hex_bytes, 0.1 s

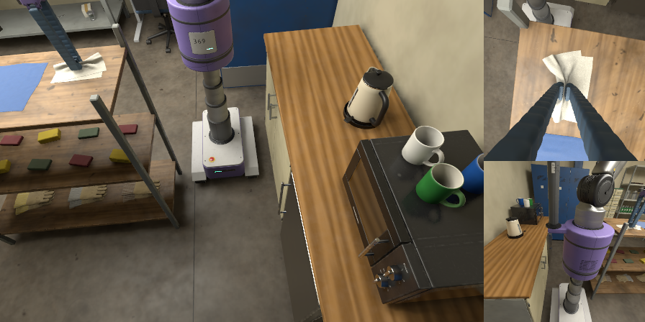R -753 748 1036, 1 100 1, 13 1 -99, 3. Camera 1933, -4 83 56, 100 5 0

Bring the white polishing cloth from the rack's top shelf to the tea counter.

81E79F732800800800F8E
